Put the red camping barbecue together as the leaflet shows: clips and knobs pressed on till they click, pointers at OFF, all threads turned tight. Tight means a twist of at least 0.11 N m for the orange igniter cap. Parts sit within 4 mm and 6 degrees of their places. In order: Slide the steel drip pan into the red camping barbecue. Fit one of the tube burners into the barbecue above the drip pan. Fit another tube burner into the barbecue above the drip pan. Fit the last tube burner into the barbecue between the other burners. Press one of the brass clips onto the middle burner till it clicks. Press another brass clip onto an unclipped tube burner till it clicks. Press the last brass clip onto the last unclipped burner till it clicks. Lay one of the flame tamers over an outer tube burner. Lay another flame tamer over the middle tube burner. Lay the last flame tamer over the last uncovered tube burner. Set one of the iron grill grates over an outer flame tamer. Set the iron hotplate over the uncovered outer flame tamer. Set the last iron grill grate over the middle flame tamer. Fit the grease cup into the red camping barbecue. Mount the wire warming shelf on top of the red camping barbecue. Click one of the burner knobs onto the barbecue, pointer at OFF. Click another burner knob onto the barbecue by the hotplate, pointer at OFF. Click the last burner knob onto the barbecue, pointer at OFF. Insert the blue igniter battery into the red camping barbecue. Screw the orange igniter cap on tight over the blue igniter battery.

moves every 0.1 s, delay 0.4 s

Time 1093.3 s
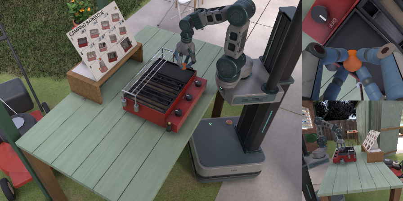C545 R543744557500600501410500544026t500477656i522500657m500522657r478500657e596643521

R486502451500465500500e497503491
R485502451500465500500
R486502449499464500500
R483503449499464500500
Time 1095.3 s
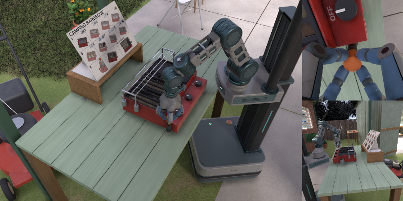C545 R520756474500600500501500400026t500477656i522500657m500522657r478500657e576654499

R499505499504500497500i478502488r522502488
R498508498507501496500i478502488r522502488
R498509496508501495500i478502489r522502489
R498509497507500495500i478502489r522502489
R497509497507500495500i478502489r522502489e488516486
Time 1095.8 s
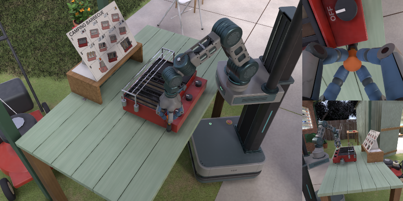C545 R520757474501600501501501400026t500477656i522500657m500522657r478500657e574655498

R498508498506500496500i478502489r522502489
R500508498504500498500i478502489r522502489
R500507500502500499500i478502489r522502489
R500506501i478502489r522502489
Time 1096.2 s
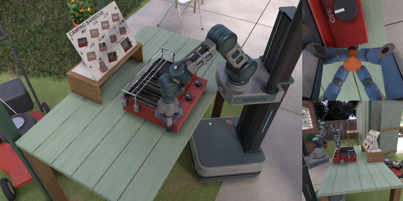C545 R519760473508599512501512401026t500477656i522500657m500522657r478500657e568661493

R501505501i478502489r522502489
R502503503i478502488r522502488
R503502504499500501500i478502489r522502489
R502501503498500502500i478502488r522502488
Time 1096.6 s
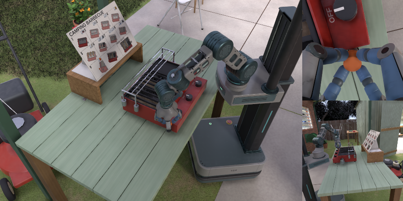C545 R519764473511598517501517402026t500477656i522500657m500522657r478500657e566664490

R501500503498500502500i478502489r522502489
R501500503497500501500i478502489r522502489
R501500503497500502500i478502489r522502489
R501500503497500502500i478502489r522502489
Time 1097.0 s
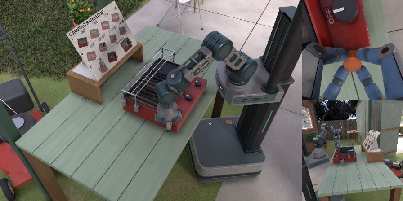C545 R519765473510598516501516401026t500477656i522500657m500522657r478500657e567662491

R501500502497501502500i478502489r522502489
R501500502497501502500i478502489r522502489
R501500502497500502500i478502489r522502489
R501499502497500502500i478502489r522502489
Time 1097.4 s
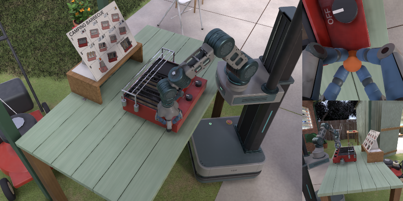C545 R520765474507599511501511401026t500477656i522500657m500522657r478500657e569661493

R500500502497500501500i478502489r522502489
R501500502497500501500i478502489r522502489
R500500502497500502500i478502489m500480490r522502489
R501499503497500502500i478502488r522502489
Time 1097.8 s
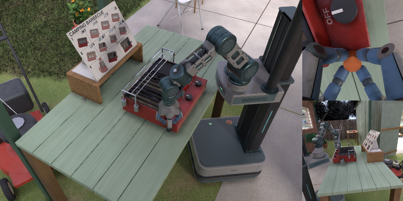C545 R520765474504600507500507400026t500477656i522500657m500522657r478500657e571659495

R500499502497500502500i478502488r522502489
R500500501i478502488r522502488
R499501501499500501500i478502488r522502488
Ri478502488r522502488
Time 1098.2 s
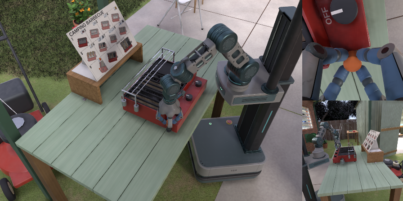C545 R520765474502600502500502400026t500477656i522500657m500522657r478500657e572657497

Ri478502489r522502489
Ri478502489r522502489
Ri478502489r522502489
R499500501500508500500i478502489r522502489
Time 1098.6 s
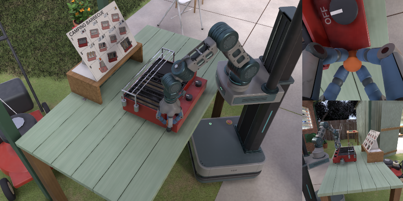C545 R520765474501600500500500400026t500477656i522500657m500522657r478500657e572657498

R499500501500523500500i478502489r522502489
R499500501500533500500i478502489r522502489
R499500501500537500500i478502488m500479489r522502488
R499500501500530500500t500505498i489501495m500489495r511501495
R499500501500515500500t500501500i499500500m500501500r500500501
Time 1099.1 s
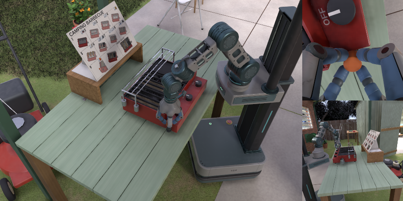C545 R520765474501600500486500401026t500477656i522500657m500522657r478500657e572657498

Rt500498500i502500500m500502500r498500500
Rt500496500i504500500m500504500r496500500
hold
hold
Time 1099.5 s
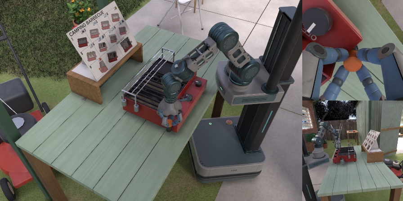C545 R520765474501600500449500414027t500477656i523500658m500523657r477500658e573657498

Rt500501500
Rt500501500
R501496500t500500501i502500500m500502500r498500500
R501488500500501500500t500498501
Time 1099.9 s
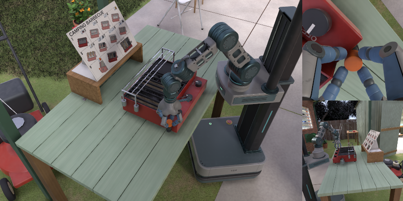C545 R519765474501600500449500414035t500473657i527500658m500527657r474500658e572657498

R501481500r498500500
R500477500
R500482500500488500500t500505500i495500500m500496500r505500500
R500491500500466500500t500505500e504499500
R500498501500450500500t500505500i494500500m500496500r505500500
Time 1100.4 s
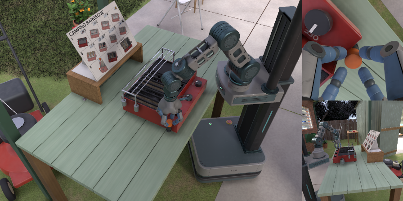C545 R520760474501600500448500414037t500472657i529500658m500528657r472500658e575656499

R500500500500444500500t500505500i494500500m500496500r505500500
R499500500500444500500t500505500i494500500m500496500r505500500
R499500500500444500500t500505500i494500500m500496500r505500500
R500500500500444500500t500505500i494500500m500496500r505500500
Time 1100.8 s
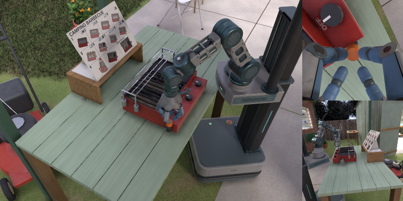C545 R520756474501600500498500400028t500477657i524500658m500525657r476500658e577654499

R500500500499444500500t500505500i494500500m500496500r505500500
R500500501499444500500t500505500i494500500m500496500r505500500e500499502
R500500501500444500500t500505500i494500500m500495500r506500500
R501503500500456501500t500505500i494500500m500495500r506500500
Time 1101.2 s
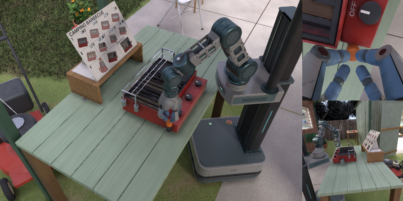C545 R520756474501600500565500424019t500483658i518500658m500521657r481500658e575653500

R500509500500478500500t500505500i494500500m500495500r506500500
R500513500t500506499i494500499m500495500r506500499
R500516500t500506499m500495500r507500499
R500514500500514501500m500495500r506500499
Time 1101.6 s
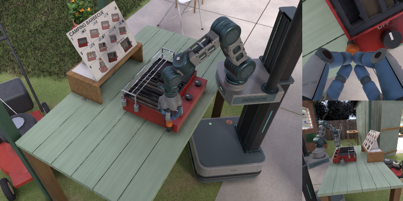C545 R520757474500600500599500490009t500488658i512500658m500516657r487500658e574652501

R500508501500537500500m500494499
R500509501500555499500t500504498i496500498r504500498
R500509500500561499500t500510495i487500493m500489494r512500493
R500509500501562499500t500515492i480500488m500482489r520500488
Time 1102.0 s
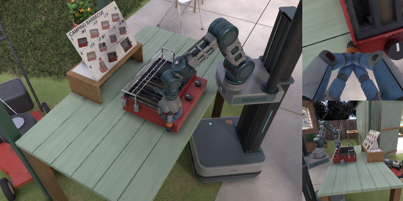C545 R520761474500600500599500488004t500490659i511500659m500513659r489500659e572654500

R500508500501562499500t500519489i474500484m500477485r526500484e501507494
R500508500500562499500t500518490e502507495
R500508500500562500500
R500508500500562499500
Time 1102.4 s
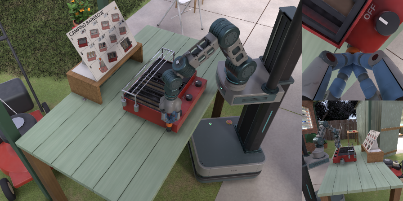C545 R520761474500600500549500413001t500491659i510500659m500511658r490500659e573654499

R500508500500562499500
R500507500500562500500
R499507500500562500500
R499507500500562500500
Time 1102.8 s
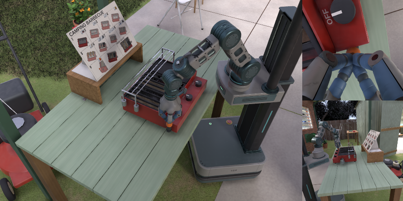C545 R520761475500600500473500404000t500491659i509500658m500510658r491500658e574656498

R499507500500562500500e501507497
R499507500500562500500e501508497
R499507500500562500500e500506498
R498507500500562500500e500504499
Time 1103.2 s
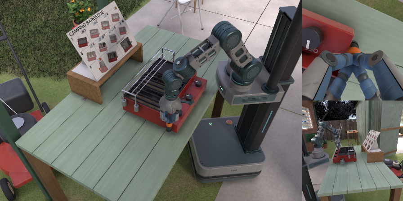C545 R520761474500600500408500460000t500491659i509500658m500510658r491500658e575656498

R498507501500562500500e500505499
R499507501501562500500
R499507501501562500500
R499507501501562500500
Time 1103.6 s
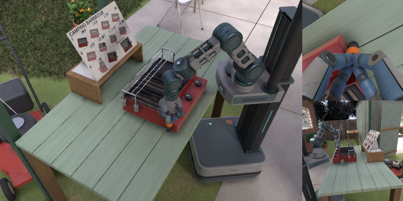C545 R520761474501600500417501556000t500491659i509500658m500510658r491500658e576658497

R499507502501562500500
R499507502501562500500
R499507502501562500500
R500506502501549500500
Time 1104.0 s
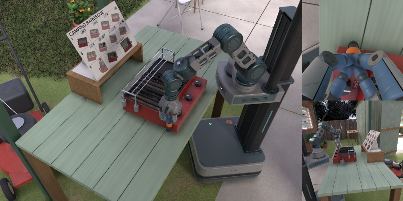C545 R520761474501600500481500598000t500491659i509500658m500510658r491500658e577659497

R500506502501526500500
hold
hold
hold
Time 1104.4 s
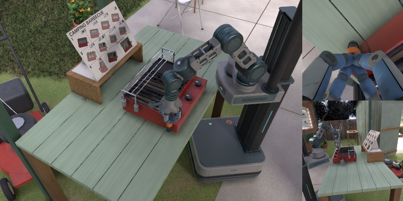C545 R520761474500600500559500581000t500491659i509500658m500510658r491500658e577659497

R500502502e501504499
R500498502500496499500
R500497502500476499500
R499498501500453500500
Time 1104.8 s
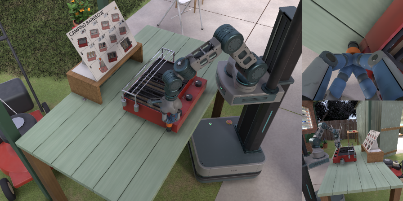C545 R520761474500600500564500577000t500491659i509500658m500510658r491500658e577659497

R500500500500442500500
R501500500500440500500
R500499501500439500500
R500500500499439500500e499501500
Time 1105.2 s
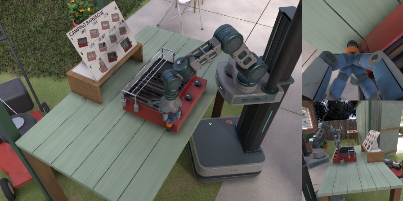C545 R520761474501600500523500597000t500491659i509500659m500510658r491500659e578659497

R499500500499439500500
R500500500500439500500t500512494i483500491m500486492r517500491
R500500500500439500500t500506497i493500496m500496497r507500496
R500500500500439500500t500505497
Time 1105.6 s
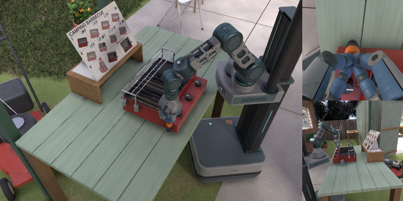C545 R520760474500600500448500586000t500491659i509500659m500510658r491500659e577658497

R500500500500439500500i493500496r507500496
R500500500500440500500
R500501501500440499500r507500496e499499501
R500500501500439499500i493500496
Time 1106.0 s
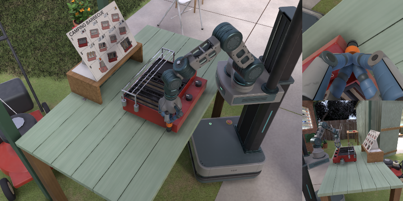C545 R520760474500600500401500513003t500490659i510500659m500512658r490500659e576657498

R500500500499439500500t500505497
R500500500499439500500
R500500500500439500500r507500496
R500500500500439500500e499499500
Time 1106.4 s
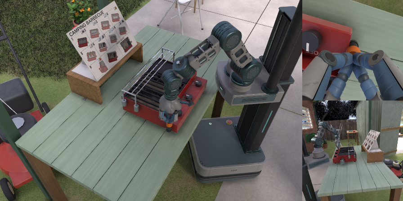C545 R520760474501600500428501431003t500490659i511500659m500512658r489500659e575656498

R500500500500440500500i494500496r506500496
R500500500500440500500
R500500500500439500500r506500497
R500500500499439500500t500504498i494500497
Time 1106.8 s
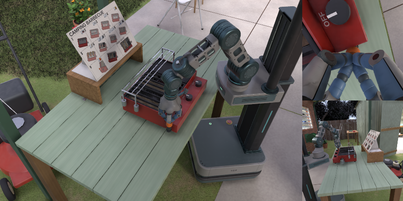C545 R520761474501600500508500400003t500490658i511500658m500512658r489500658e574655499

R500500500499439500500e499498502
R500501501500443500500
R500505500500464500500r506500497
R500509500500491500500i494500497
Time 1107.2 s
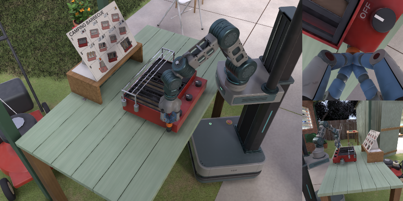C545 R520760474501600500583500444003t500490658i511500658m500511657r489500658e573654500

R500507500500523500500
R500507500500548500500t500509495i487500493m500488494r513500493
R500507500500559499500t500514492i479500487m500480488r521500487
R500507500500562499500t500516491i476500486m500478487r524500486
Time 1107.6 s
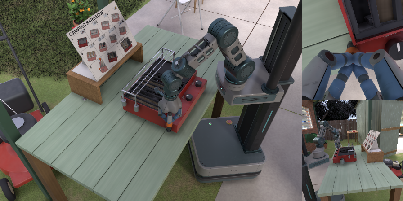C545 R520761474500600500600500493002t500490658i511500658m500511657r489500658e572654500

R500507500501562499500e502506496
R501506500501562500500e503507495
R500506500500562500500t500516491i476500486e502506496
R500506500500562499500r524500486
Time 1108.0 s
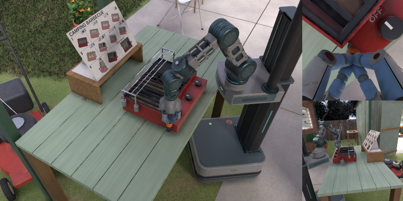C545 R520762474500600500567500426000t500491657i510500657m500510657r490500657e572654499

R500506500500563499500
R500507499500563500500t500517491
R499507500500562500500i475500486r524500486
R499506500500562500500
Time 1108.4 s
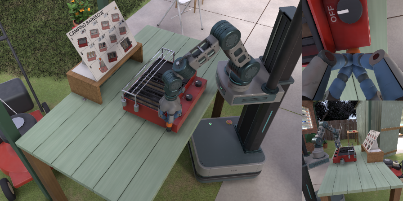C545 R520762475500600500485500401000t500491657i510500658m500510657r491500658e574656498

R499507500500562499500
R499507500500562500500e501508497
R498507500501563500500
R498507500501563500500
